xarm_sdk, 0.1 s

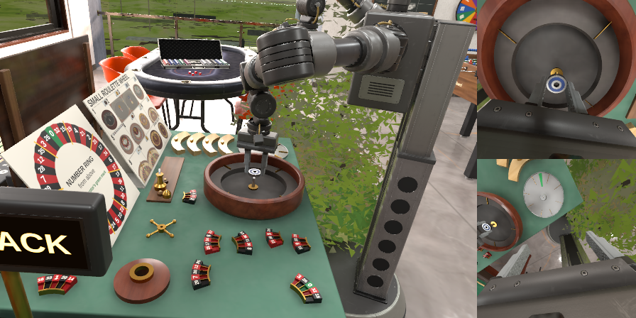R 311 60 322, 0 0 -100, 0 -100 0, 110. L 342 401 79, 0 0 -100, 100 8 0, 36. Base. Camera 89 1257 557, 30 -84 -45, -93 -37 6
right.set_servo_cartesian([311.3, 59.8, 321.7, 180.0, 0.0, 0.0])
right.set_gripper_position(850)
left.set_servo_cartesian([341.9, 401.5, 79.4, -179.9, 0.0, 94.6])
left.set_gripper_position(282)
base.move(0.0, 0.0, 0.0)

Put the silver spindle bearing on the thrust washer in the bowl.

right.set_servo_cartesian([311.0, 59.5, 321.8, 180.0, 0.0, 0.0])
left.set_servo_cartesian([342.0, 401.8, 68.8, -180.1, 0.0, 94.5])
left.set_gripper_position(1)
